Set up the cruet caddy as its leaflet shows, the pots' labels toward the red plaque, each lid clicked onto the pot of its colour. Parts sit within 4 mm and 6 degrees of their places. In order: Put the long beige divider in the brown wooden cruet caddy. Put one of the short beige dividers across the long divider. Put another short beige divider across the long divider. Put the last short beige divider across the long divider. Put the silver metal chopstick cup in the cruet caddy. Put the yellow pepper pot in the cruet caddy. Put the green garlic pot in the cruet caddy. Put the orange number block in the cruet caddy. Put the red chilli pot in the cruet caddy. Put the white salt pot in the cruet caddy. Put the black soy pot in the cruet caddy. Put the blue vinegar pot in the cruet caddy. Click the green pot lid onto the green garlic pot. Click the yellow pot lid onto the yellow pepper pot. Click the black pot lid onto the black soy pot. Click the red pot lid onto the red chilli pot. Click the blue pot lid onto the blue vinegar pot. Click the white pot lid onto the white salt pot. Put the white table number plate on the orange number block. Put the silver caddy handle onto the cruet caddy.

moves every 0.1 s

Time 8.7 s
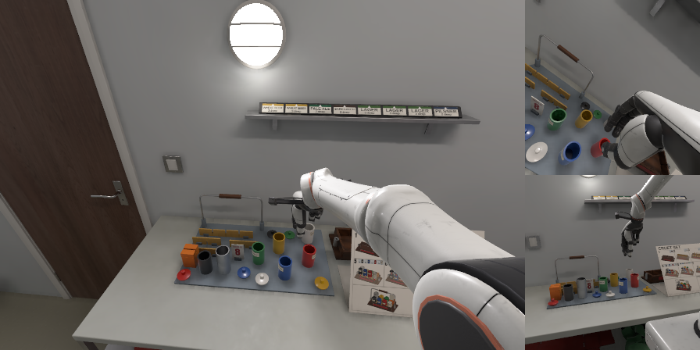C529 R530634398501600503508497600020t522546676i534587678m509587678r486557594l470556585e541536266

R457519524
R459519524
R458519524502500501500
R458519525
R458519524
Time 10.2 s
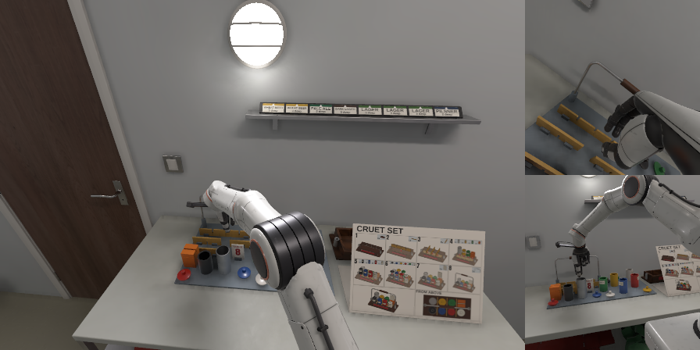C529 R461665438501600505508495600020t522546676i534587678m509587678r486557594l470556585e509570314

R484514510
R492512505
R499510502501500500500
R502508500
R502505499
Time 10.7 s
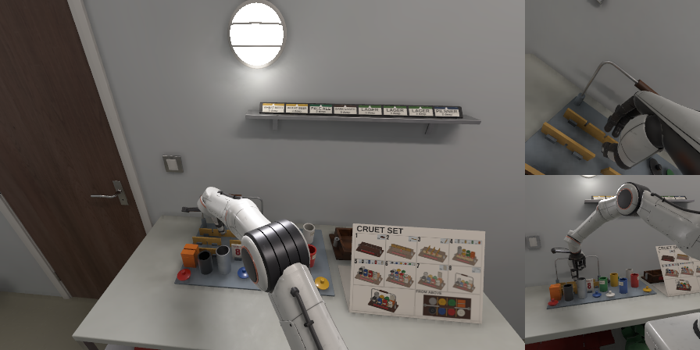C529 R456672441501600507508493599020t522546676i534587678m509587678r486557594l470556585e506576318

R501503499
hold
hold
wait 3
R502498498
hold
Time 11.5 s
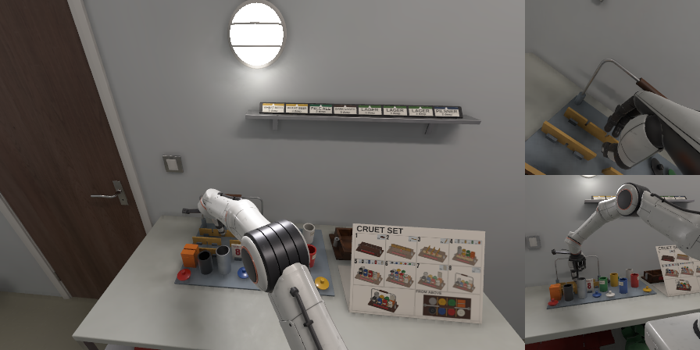C529 R457673441501600507508493599020t522546676i534587678m509587678r486557594l470556585e506576318

hold
hold
R501501506
R502504513
R502509511
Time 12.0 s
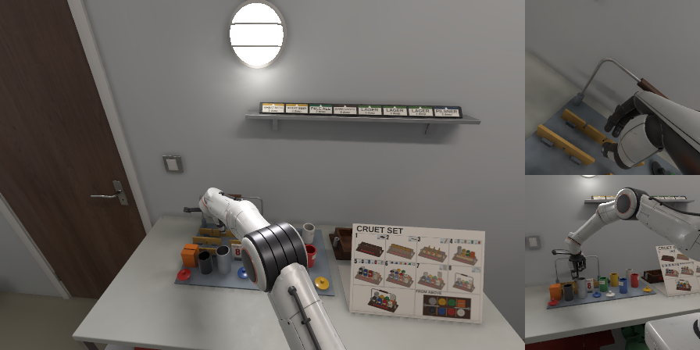C529 R457674444501600507508493599020t522546676i534587678m509587678r486557594l470556585e506579320

R501512505
R501512501
R501511499
R501507499
hold
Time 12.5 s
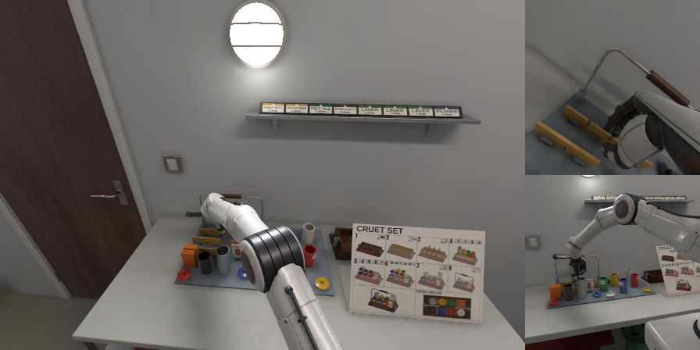C529 R457680445501600507508493599020t522546676i534587678m509587678r486557594l470556585e505583322

hold
hold
Rt500503500i500497500m500498500
Rt500505500i500495500m500496500
Ri500495500m500495500
Rt500504500i500494500m500495500
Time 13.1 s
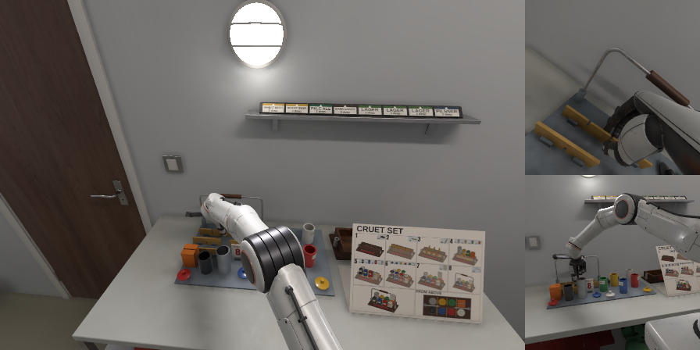C529 R457680445501600507508493599011t522550676i534582678m509583678r486557594l470556585e505583322

Rt500503500i500494500m500495500
Rt499503500i500494500m500495500
Rt499504500i500494500m500495500
Ri499498499m500495500
Rt500501500i499498499m501500500
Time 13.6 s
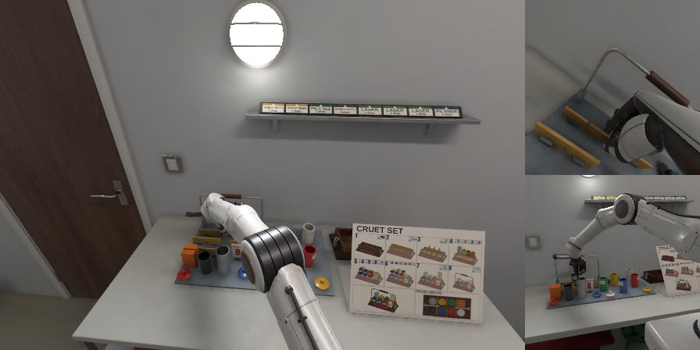C529 R457680445501600507508493599002t521553677i534577678m509577679r486557594l470556585e505583322

Rt501507497i498495498m500498498r500500498l500500498
Rt502514495i498492497m500495496r500500496l501500496
Rt502518493i498490496m499492495r500500496
Rt502517494m499492496r500500496l501501496
Rm499493497r500500496l501501496
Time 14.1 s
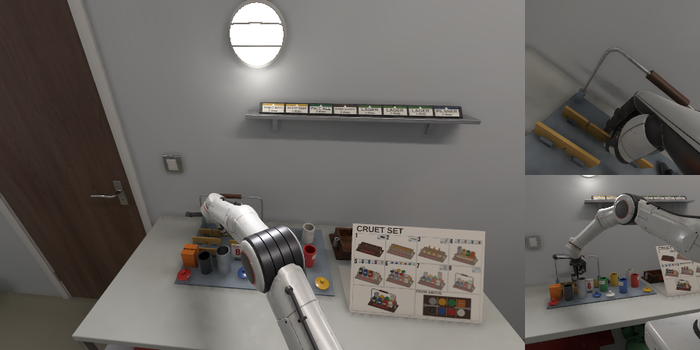C529 R457680445501600507508493599000t521555676i534576678m509576677r486557589l470556580e505583322

Rr500500496
Rr500501496l500501497
Rr499501496l500501497
hold
R501497498r499501497l500501497
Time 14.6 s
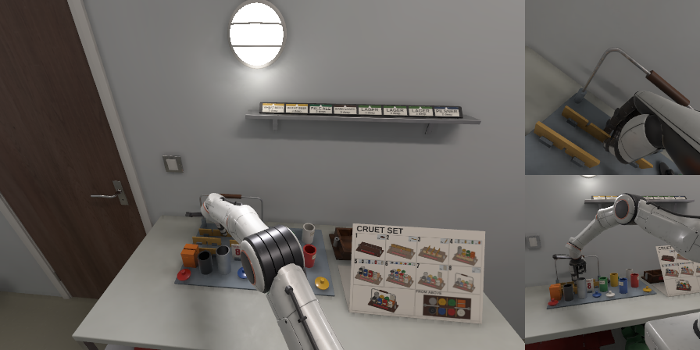C529 R457680445501600507508493599000t521555676i534576678m509576677r486557583l470558575e505583322

R501492498
R501486499
R501482499r500502498l500501498
R501483499
R501489499
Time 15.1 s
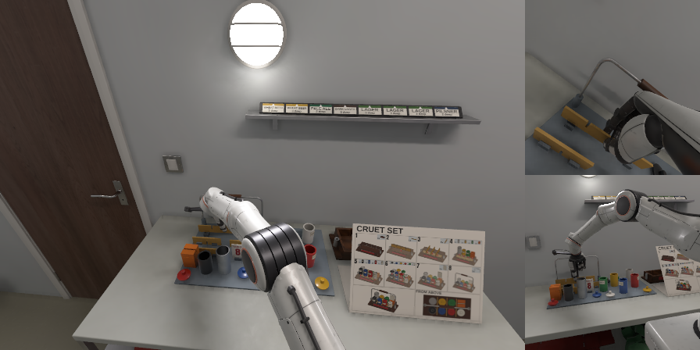C529 R457673445501600507508493599000t521555676i534576678m509576677r486560580l469559572e506580321

Rr500502499
hold
hold
R501491494
R501482488
R502472482
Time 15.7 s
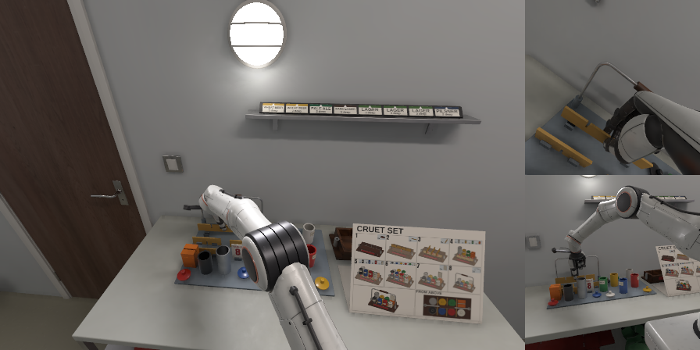C529 R457670443501600507508493599000t521555676i534576678m509576677r486561579l469560572e506577318

R506469479499500500500
R512468479
R519471480
R528475483498500500500
R535480487
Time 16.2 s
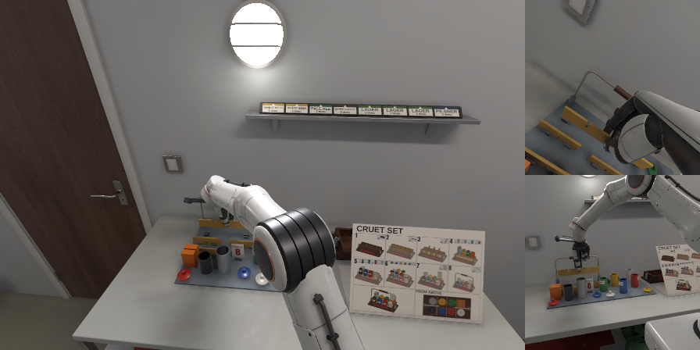C529 R465654433500600507508493599000t521555676i534576678m509576677r486561579l469560572e513561308

R543487492497499500500
R549493495
R553497497498500499500
R554499498498500499500
R554500499497500500500
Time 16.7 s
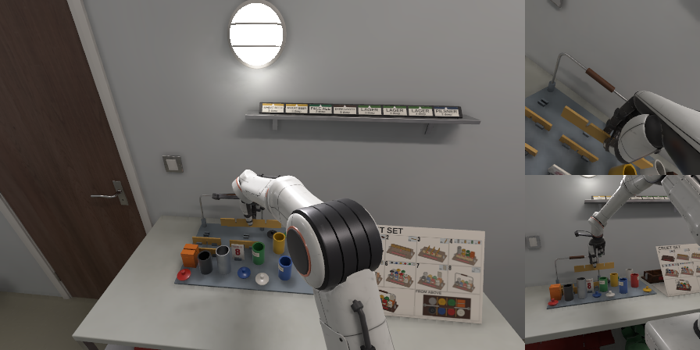C529 R490651431501600504507496600000t521555676i534576678m509576677r486561579l469560572e525553303

R555500500497500500500
R553499500
R554500499498500499500
R554499499
R554499500499500499500
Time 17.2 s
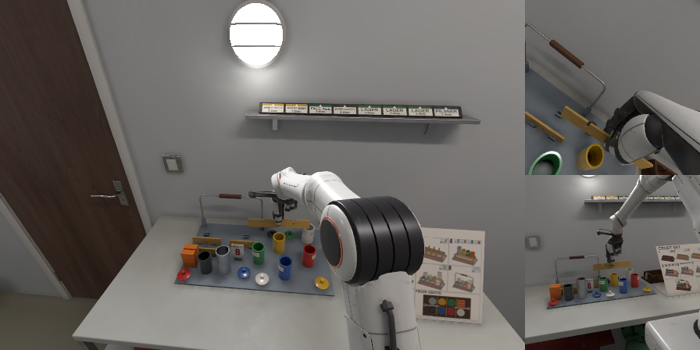C529 R520652431501600500507500600000t521555676i534576678m509576677r486561579l469560572e535551302

R553500500498500499500
R553500499
R553500499499500500500
R553500499499500500500
R554500500498500499500
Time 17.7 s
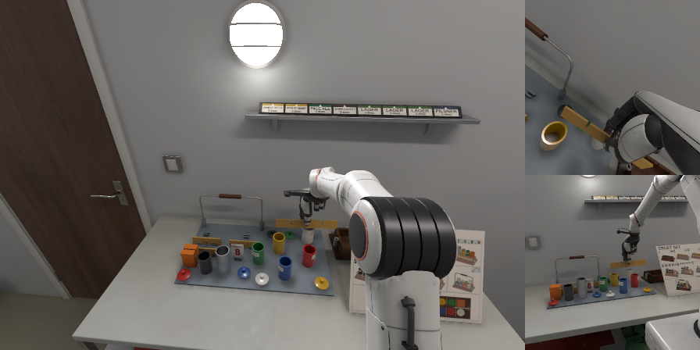C529 R549652431502600497506503600000t521555676i534576678m509576677r486561579l469560572e545551303

R553500500
R554500500499500499500
R553500499499500500500
R553500499499500500500
R552500500499500499500
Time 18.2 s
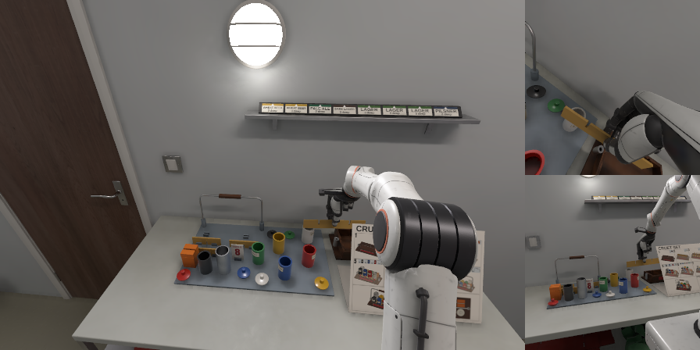C529 R578653431502600494506506600000t521555676i534576678m509576677r486561579l469560572e555555307

R553500500498500499500
R552501500
R552503500499500499500
R549505499
R542508499499500499500
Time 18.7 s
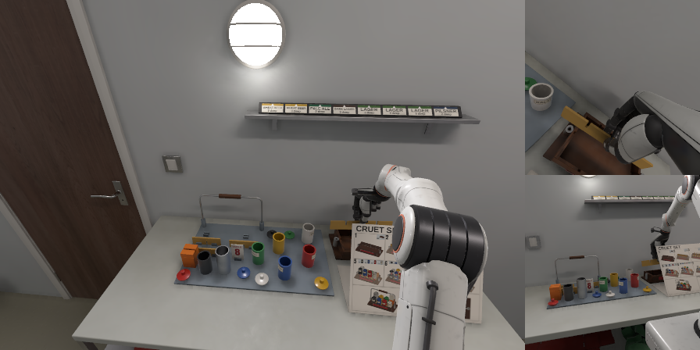C529 R607655431503599491505509599000t521555676i534576678m509576677r486561579l469560572e568564312

R533510499
R521513500
R513514499
R505513499
R501510499
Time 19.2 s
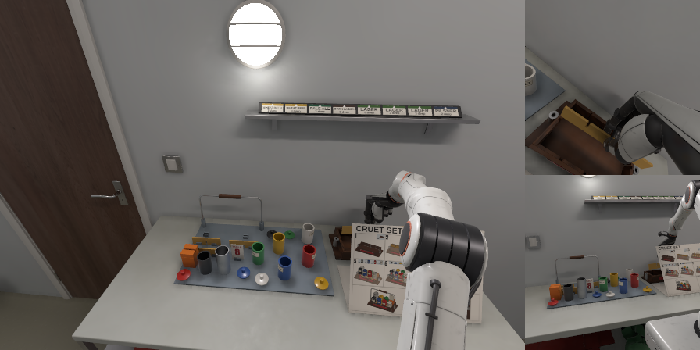C529 R618662431504599490506510599000t521555676i534576678m509576677r486561579l469560572e573570315

R499507499
R499504499
R499501499
R499500499500499500500
hold
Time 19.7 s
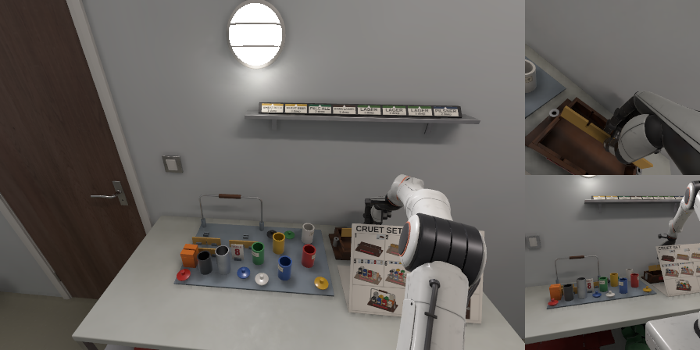C529 R618665431504599490505510599000t521555676i534576678m509576677r486561579l469560572e574571316

R500499499
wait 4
R499499499
R498499499
hold
hold
hold
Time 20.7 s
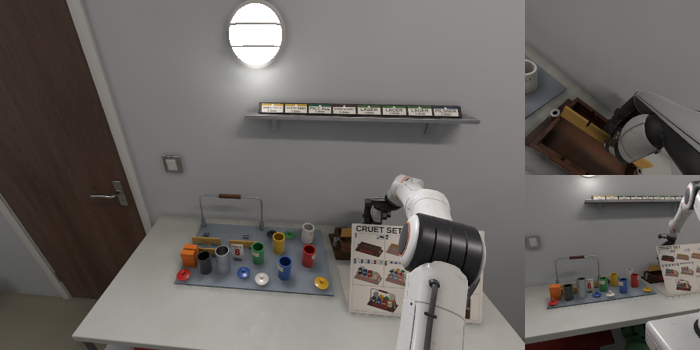C529 R617665431504599490505510599000t521555676i534576678m509576677r486561579l469560572e574571316

R500501498503500500500
R502504497505501500500
R502504496504501500500
R500503498
R499501499
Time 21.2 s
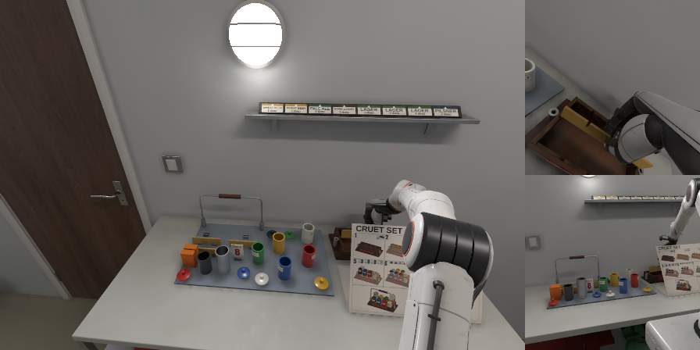C529 R618667431504600495506505600000t521555676i534576678m509576677r486561579l469560572e574569314

R499501499
hold
hold
hold
R500499498
R500501498
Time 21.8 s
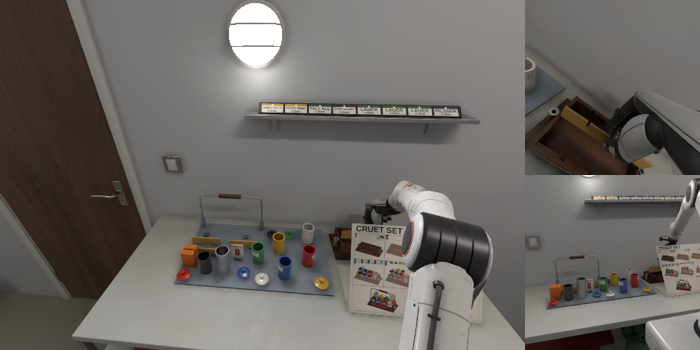C529 R618668431504600495506505600000t521555676i534576678m509576677r486561579l469560572e574569314

R500503499
R499505499
R498504499
R497503499
R498503499
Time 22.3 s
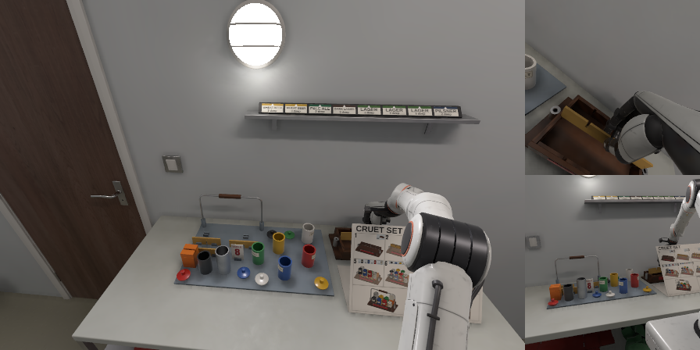C529 R617670431504600495505505600000t521555676i534576678m509576677r486561579l469560572e574569315

R499505499500500501500
R501507499499500502500
R502509498497500503500
R501511499496500503500
R500512499496500501500
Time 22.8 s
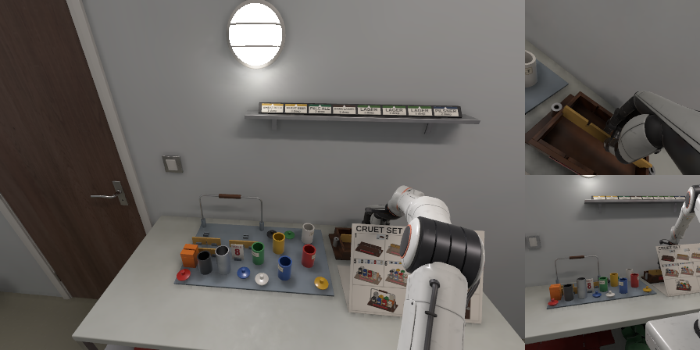C529 R618676431500599490505510599000t521555676i534576678m509576677r486561579l469560572e576574317

R499511499496500500500
R498510499496500500500
R499510499
R499509499
hold
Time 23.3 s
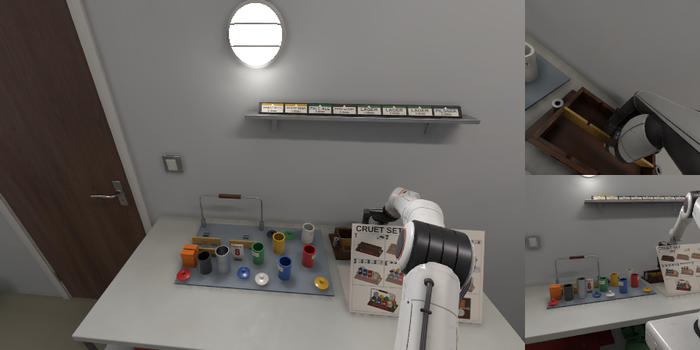C529 R618680431500599486505514599000t521555676i534575678m509576677r486561579l469560572e577578320

hold
Rt501509498i499496499m500497499
Rt500499500i500499500m500499500
Ri500501500m500501500
Rt500499500i500502500m500502500
Rt500499500i500503500m500503500
